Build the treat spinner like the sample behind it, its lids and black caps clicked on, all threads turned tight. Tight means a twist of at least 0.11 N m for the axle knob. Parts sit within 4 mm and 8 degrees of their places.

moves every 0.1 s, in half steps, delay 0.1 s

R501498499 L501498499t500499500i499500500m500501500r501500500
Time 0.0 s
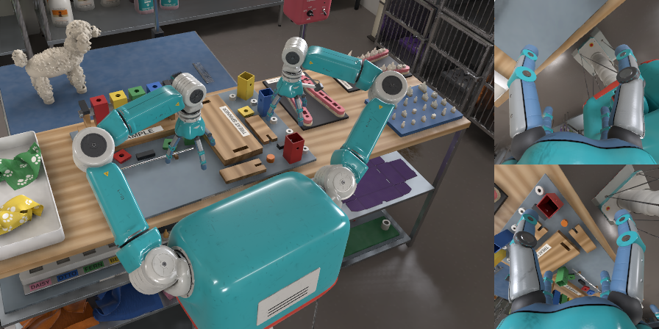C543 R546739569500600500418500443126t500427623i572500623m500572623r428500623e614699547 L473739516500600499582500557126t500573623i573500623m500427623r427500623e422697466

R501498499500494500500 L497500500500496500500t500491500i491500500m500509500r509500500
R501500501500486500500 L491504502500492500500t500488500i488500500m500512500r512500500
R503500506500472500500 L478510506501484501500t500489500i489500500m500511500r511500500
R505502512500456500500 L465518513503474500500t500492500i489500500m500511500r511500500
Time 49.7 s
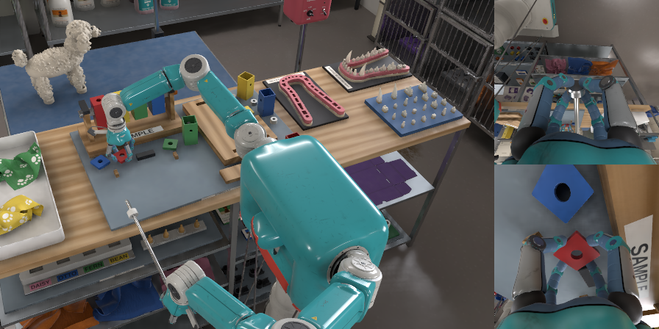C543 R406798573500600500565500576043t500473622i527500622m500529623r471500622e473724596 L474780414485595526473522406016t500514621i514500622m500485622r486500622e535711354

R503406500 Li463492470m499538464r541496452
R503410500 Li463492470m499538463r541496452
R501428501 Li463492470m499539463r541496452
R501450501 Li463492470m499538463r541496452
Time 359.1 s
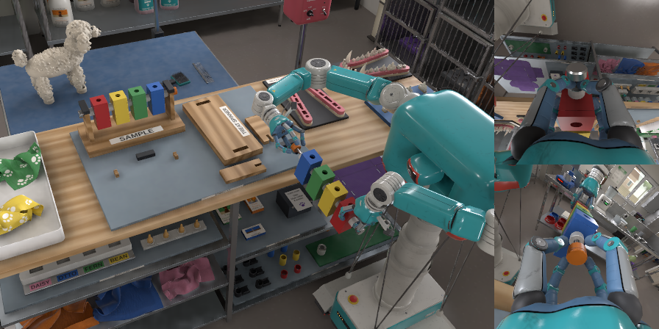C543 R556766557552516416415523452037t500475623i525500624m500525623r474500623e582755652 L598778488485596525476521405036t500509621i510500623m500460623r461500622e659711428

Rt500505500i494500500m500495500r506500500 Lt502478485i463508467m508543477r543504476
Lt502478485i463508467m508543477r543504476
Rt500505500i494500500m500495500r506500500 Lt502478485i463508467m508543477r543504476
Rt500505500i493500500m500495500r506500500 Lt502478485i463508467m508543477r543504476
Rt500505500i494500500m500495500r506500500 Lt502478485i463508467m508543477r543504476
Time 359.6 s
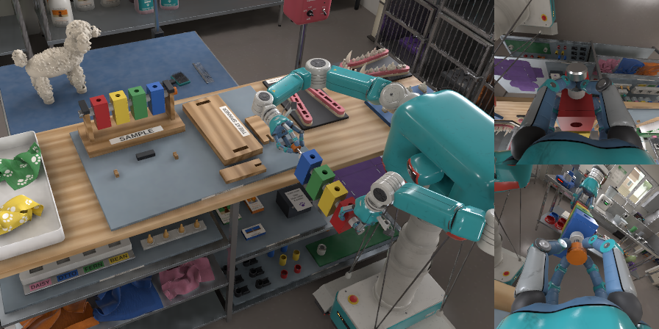C543 R556766557552516416415523452026t500481623i519500624m500521624r480500624e582755652 L598778488485596525476521405036t500509621i510500623m500460623r461500622e659711428

Rt500501500i497500499m500499499r502500499 Lt502478485i463508467m508543477r543504476
Rt500503498i492500496m500493497r507500496 Lt502478485i463508467m508543477r543504476
Rt500507496i487500493m500488494r513500493 Lt502478485i463508467m508543477r543504476
Rt500509495i485500492m500485493r516500492 Lt502478485i463508467m508543477r543504476
Rm500486494r515500493 Lt502478485i463508467m508543477r543504476
R501496501515504475500m500487494 Lt502478485i463508467m508543477r543504476
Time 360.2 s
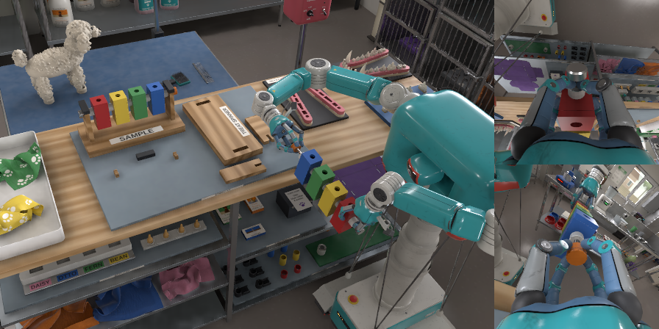C543 R556766557552516416415523452023t500482623i517500623m500519623r481500623e582755652 L598778488485596525476521405036t500509621i510500623m500460623r461500622e659711428

R501496501538512438500 Lt502478485i463508467m508543477r543504476
R501496501552518415500 Lt502478485i463508467m508543477r543504476
R503496503557518408500 Lt502478485i463508467m508543477r543504476
R503496503558518407500e497470500 Lt502478485i463508467m508543477r543504476
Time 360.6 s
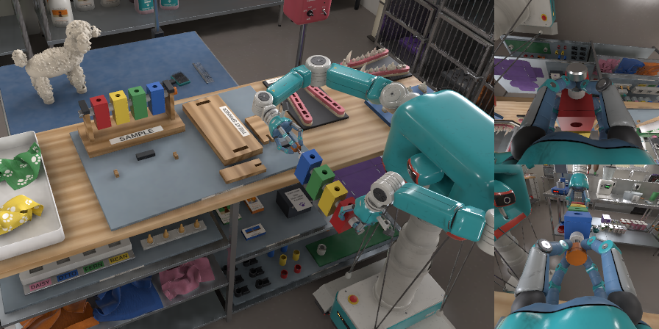C543 R556766557552516416435572474023t500482622i517500623m500519623r481500623e582752652 L598778488485596525476521405036t500509621i510500623m500460623r461500622e659711428

R501496501557518408500 Lt502478485i463508467m508543477r543504476
R501496501557518408500 Lt502478485i463508467m508543477r543504476
R501496501558518407500 Lt502478485i463508467m508543477r543504476
R503498503558518407500e499474499 Lt502478485i463508467m508543477r543504476
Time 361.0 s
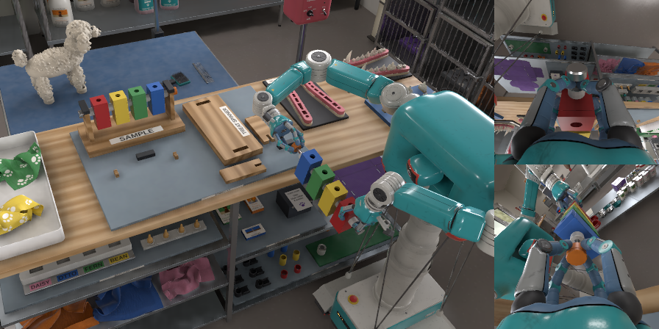C543 R556766557552516416507597523023t500482622i517500623m500519623r481500623e581746651 L598778488484596525476521405036t500509621i510500623m500460623r461500622e659711428

R503496503558520407500 Lt502478485i463508467m508543477r543504476
R501496501558518407500 Lt502478485i463508467m508543477r543504476
R501498501558518407500 Lt502478485i463508467m508543477r543504476
R501498501558518407500e499478496 Lt502478485i463508467m508543477r543504476e506506492
